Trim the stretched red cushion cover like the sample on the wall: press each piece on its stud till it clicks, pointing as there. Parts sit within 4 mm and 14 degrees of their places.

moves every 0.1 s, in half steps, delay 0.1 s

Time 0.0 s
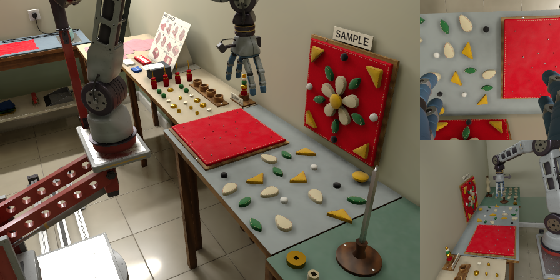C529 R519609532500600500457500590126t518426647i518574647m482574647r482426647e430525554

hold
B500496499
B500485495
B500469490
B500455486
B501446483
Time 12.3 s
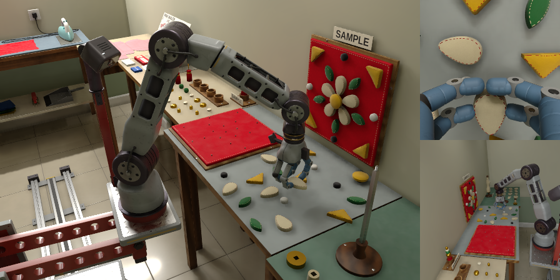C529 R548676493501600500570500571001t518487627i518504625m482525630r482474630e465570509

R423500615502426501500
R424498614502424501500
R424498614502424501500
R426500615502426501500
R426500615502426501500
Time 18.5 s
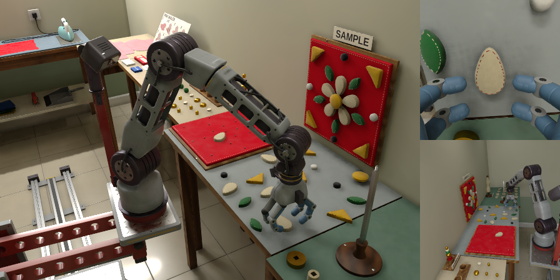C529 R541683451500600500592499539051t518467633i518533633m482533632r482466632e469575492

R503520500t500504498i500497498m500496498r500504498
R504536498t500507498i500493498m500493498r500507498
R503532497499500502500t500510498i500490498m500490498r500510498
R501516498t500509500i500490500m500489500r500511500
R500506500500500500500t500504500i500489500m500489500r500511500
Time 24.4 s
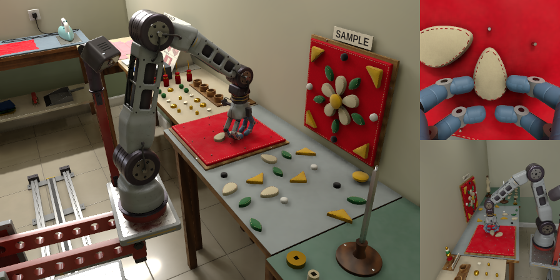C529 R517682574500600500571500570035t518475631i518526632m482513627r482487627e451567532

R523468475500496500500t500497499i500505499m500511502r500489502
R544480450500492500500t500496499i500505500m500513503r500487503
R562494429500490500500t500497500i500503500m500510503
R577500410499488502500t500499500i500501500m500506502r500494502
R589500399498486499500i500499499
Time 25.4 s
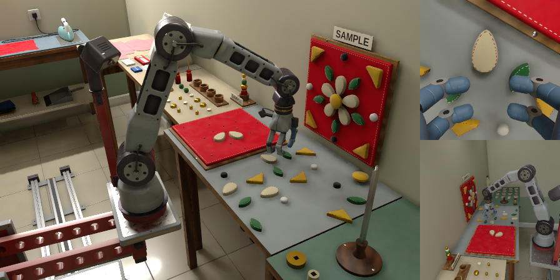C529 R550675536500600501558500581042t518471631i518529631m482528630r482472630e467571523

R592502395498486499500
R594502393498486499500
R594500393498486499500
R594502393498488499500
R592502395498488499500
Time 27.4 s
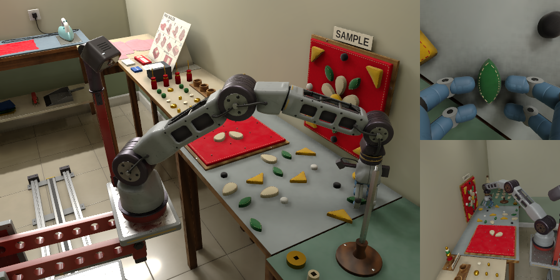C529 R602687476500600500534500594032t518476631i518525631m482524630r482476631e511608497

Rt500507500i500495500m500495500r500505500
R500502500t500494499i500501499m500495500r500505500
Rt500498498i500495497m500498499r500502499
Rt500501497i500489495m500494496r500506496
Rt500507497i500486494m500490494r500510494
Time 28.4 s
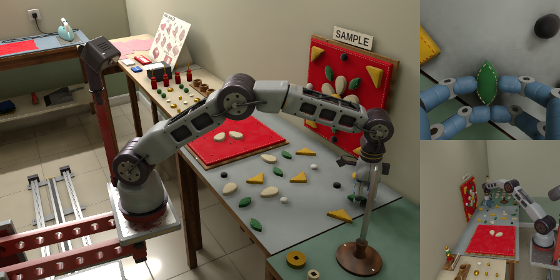C529 R602684477500600500534500594021t518479631i518516631m482506626r482493627e511607497

R474452525500512500500
R454470543500520500500
R433484562500524500500
R415494575500528500500
R407498581500530500500
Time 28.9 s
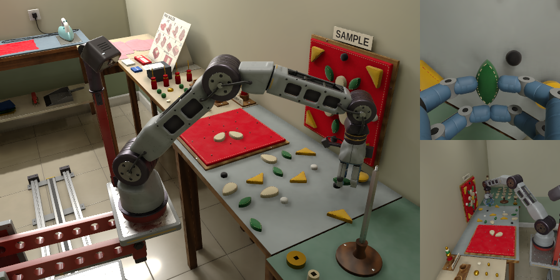C529 R590676487501600500548500588021t519479632i518516632m482506628r482494628e501595502

R404498584500530500500
R406500585502530501500
R404500584500530503500
R404500584500530503500
R404498584500530500500
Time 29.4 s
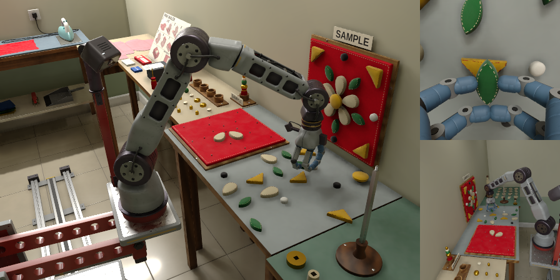C529 R564676510500600500571500571021t519479632i518516632m482506628r482494628e480577513

R406498585500530500500
R406498585502528501500
R406500585502528501500
R404500584502530501500
R404500584502530501500
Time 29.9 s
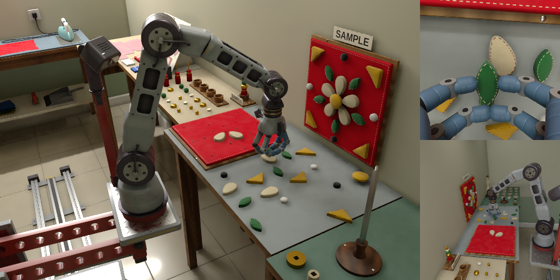C529 R538676533501600499587500549021t519479632i518516632m482506628r482494628e458568521

R407498584502530501500
R408498582502530501500
R412500578502530501500
R429502563502526501500
R448506547502520501500
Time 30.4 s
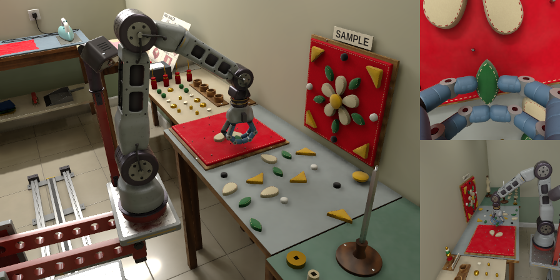C529 R513676554501600500597500523021t519479632i518516632m482506628r482494628e441564523

R471512528502514501500
R487514513
R496510505
R499504502500500500500
hold
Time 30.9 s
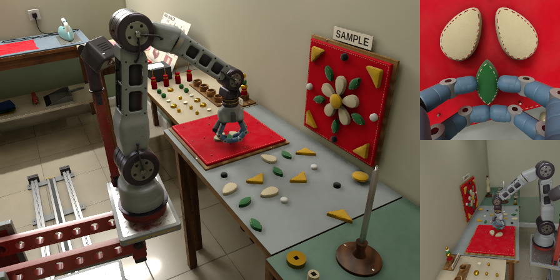C529 R508678560500600500599500515021t519479632i518516632m482506628r482494628e438564523

hold
R503510500
R506520499
R504522501
R502518501
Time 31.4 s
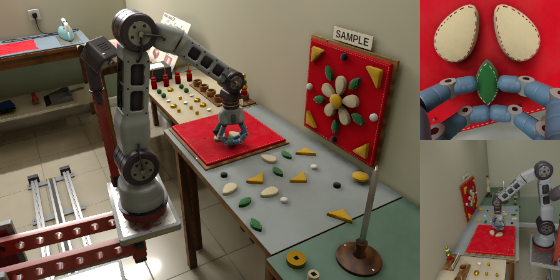C529 R508680560500600500599500515021t519479632i518516632m482506628r482494628e440564524

R500524500
R500530500
R500528500
R500518500
R500502500
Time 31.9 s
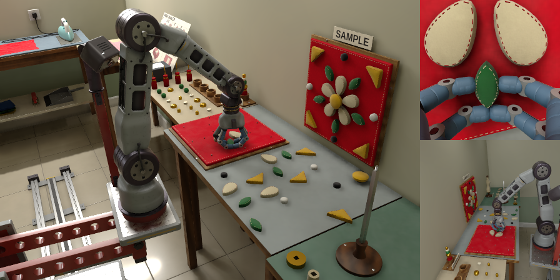C529 R508685560500600501599500515022t518478629i518516630m482506628r482494628e442564525

R501486498
R501486498
R502492501t500511495i500484492
hold
hold
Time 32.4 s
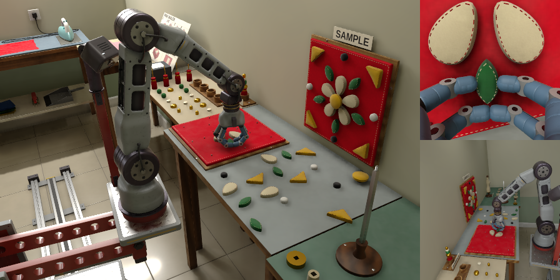C529 R508683560500600500599500515021t519479632i518516632m482506628r482494628e441564524

R500500500t500508496i500489494m500497498r500504498
Rt500503498i500496498m500499499r500501499
R500490500t500499500i500501500m500501500r500499500
R501478498
R506468487t500498500i500502500m500501500r500499500
R513466472i500503499m500507501r500493501
R523476447500498500500t500497499i500506499m500513502r500488502
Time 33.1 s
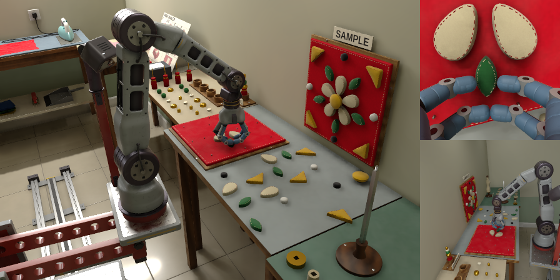C529 R509679559500600500599500515023t519478632i518516632m482507628r482492628e439564523

R534490422t500495499i500508499m500515502r500485502
R543500401499498502500t500497499
R549502387499498502500t500500499i500503500m500506501
R551502382t500502500
R551500382498498499500t500502500
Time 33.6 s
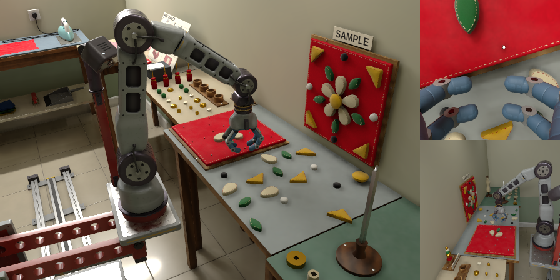C529 R519676537500600500599500516035t519474631i518524631m482523630r482477630e440564520

R551500382m500501500
R553500380498498499500
R553502380
R551502382499498502500
R550502386
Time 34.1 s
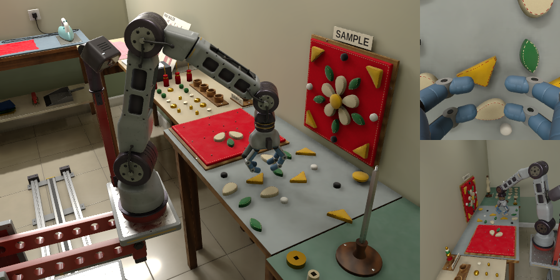C529 R533675505500600501598500518033t519475631i518524631m482524630r482476630e452566514

R549504390498498499500
R540516411
R529528433
R518532463
R508530484
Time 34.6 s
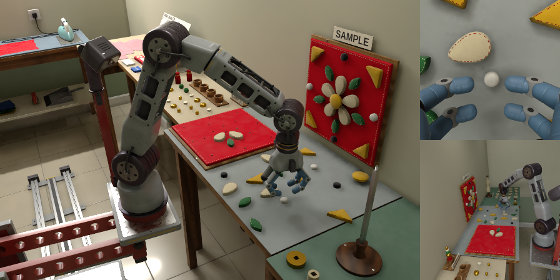C529 R544679479500600501598500519033t519475631i518524631m482524630r482476630e466571504

hold
R500506500
hold
hold
R500518500t500502500i500498500m500498500r500501500
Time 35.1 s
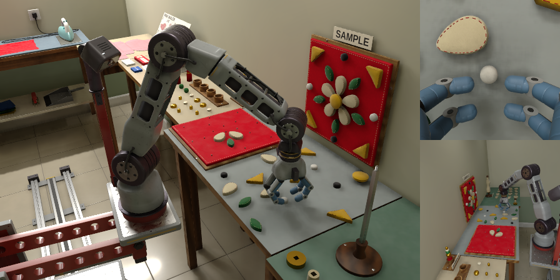C529 R545683477500600500598500519033t519475631i518524631m482524630r482476630e468572503

R498536499500498500500t500506500i500494500m500495500r500505500
R498532499t500509500i500491500m500492500r500508500
R500516500t500510500i500489500m500490500r500511500
Rt500499499i500498498m500498499r500501499
Rt500500499i500495497m500497498r500502498
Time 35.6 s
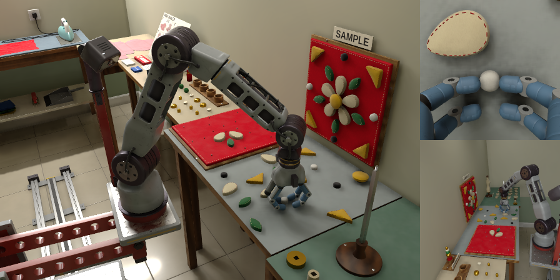C529 R545688477500600500598500520019t519483631i518518631m482517631r482483630e471574502

Rt500500498i500496497
Rt500503499i500495498m500496498r500503499
Rm500497499r500503499
Rt500503500i500494499r500503500
R500500500
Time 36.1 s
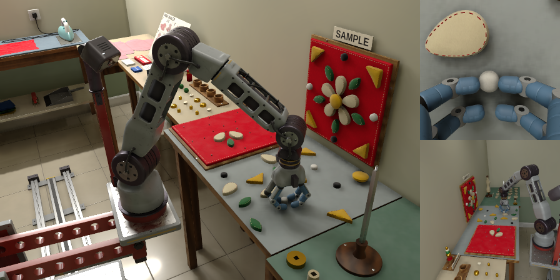C529 R545688477500600500598500520019t519482629i518517630m482513628r482486628e471574502

R500488500
R499474502t500503499
R499456504t500505498i500493497m500497500r500502499
R497444513t500506498i500492497r500503499
R488452537t500507497i500491496m500496499r500504499
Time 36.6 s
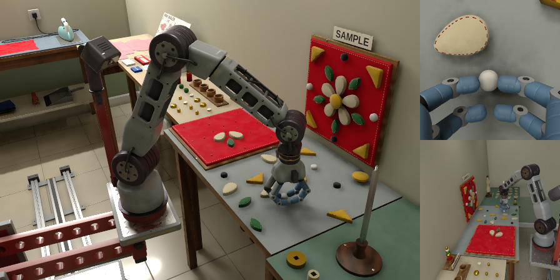C529 R545683477500600500598500520018t519482631i518516631m482512628r482488628e468572503

R478468565
R469486597t500508496i500489495m500496499r500503499
R463496617i500488494m500497498r500503498
R459500627t500509495i500487494m500497498r500503498
R457500630500500500500
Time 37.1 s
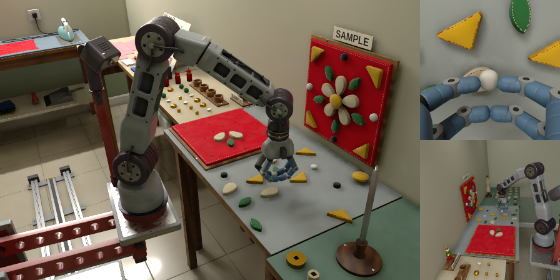C529 R538676497500600500598500520017t519483631i518516631m482507627r482492627e457567512

R457500633t500510494i500486492m500497498r500504498
R458500632
R458500629
R460500623
R468502601
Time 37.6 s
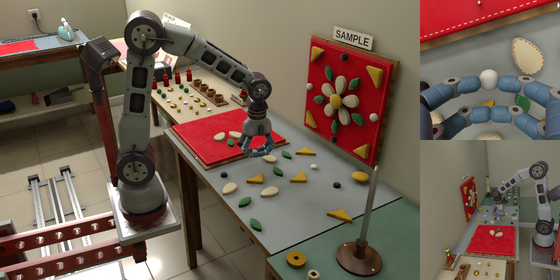C529 R527676532500600499598500520017t519483631i518516631m482506626r482494626e447565520

R477506575
R487510544
R495514519
R499510504
hold
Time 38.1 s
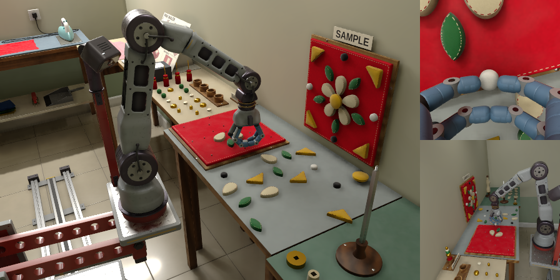C529 R521678550500600500598500520017t519483631i518516631m482506626r482494626e446565524

hold
R500510500
R503518500
R503520500
R500518500
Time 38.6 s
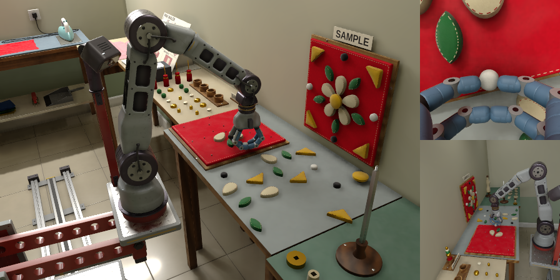C529 R521681550500600500598500520017t519483631i518516631m482506626r482494626e447565524

R500526500
R500532500
R500528500
R500522500
R500506500
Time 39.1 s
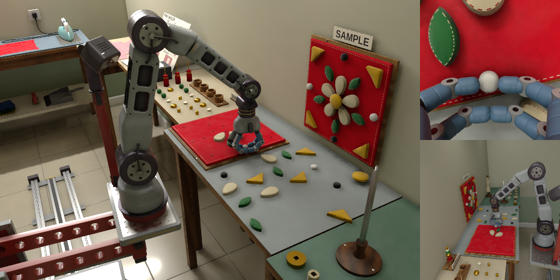C529 R521684550500600501598500520019t519482628i518517629m482506626r482494626e449566525

R502490501
R502490501
hold
hold
R500498500t500505497i500492496m500498499r500502499
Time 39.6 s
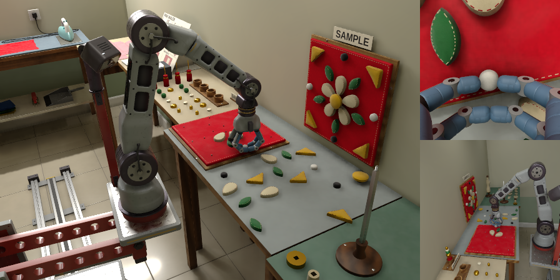C529 R521683550500600500598500520017t519483631i518516631m482506626r482494626e449566524

Rt500500499i500499500m500499500r500501500
R500490500t500499500i500501500m500501500r500499500
R501476498500502500500t500499500
R502468488500510500500t500498500i500502500m500502500r500498500
R504468477500524500500t500497500i500505499m500509502r500491502
R507478454500544500500t500494500i500507499m500513503r500487503
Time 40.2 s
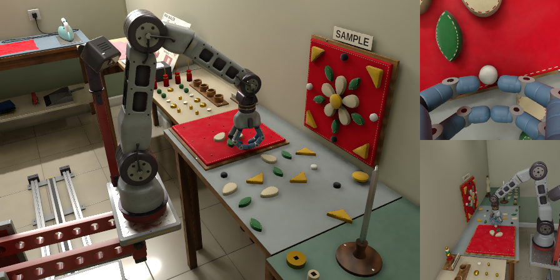C529 R521678549500600500599500517019t519482631i518517632m482508626r482492626e446565523

R509492430500562500500t500492500i500510499m500516503r500485503
R512500411500572500500t500491500i500510500m500514502r500486502
R513500399500576500500t500495500i500506500
R515500398500578500500r500494501
R512504404497576500500m500503501
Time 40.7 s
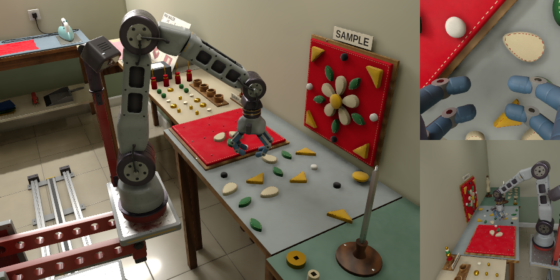C529 R524676529500600501592500462041t519471631i518528631m482526630r482474630e444564519

R511516421497566500500
R507528441497554500500
R504532467498534499500
R502528486498514499500
R501518496500504500500
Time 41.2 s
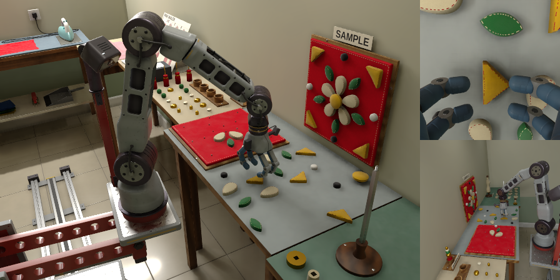C529 R527680511500600500560501420042t519471631i518529631m482529631r482471631e449565515

hold
hold
hold
R499518502t500505500i500496500m500496500r500503500
R497536500t500508500i500493500m500493500r500507500
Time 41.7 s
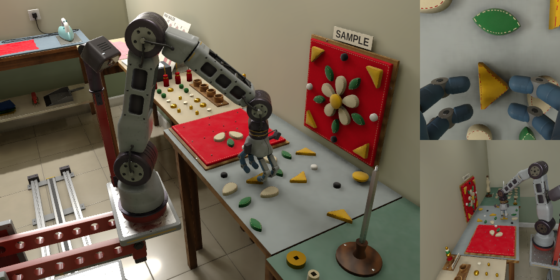C529 R527683510500600500557500418042t519471631i518529631m482529631r482471631e450566515

R497532500t500511500i500490500m500490500r500510500
R500516500t499504500i500495500m500495500r500505500
R500506500498502499500t499499498i500497498m500497498r500503498
Rt500495500i500499500m500499500r500501500
Rt500499500r500500501
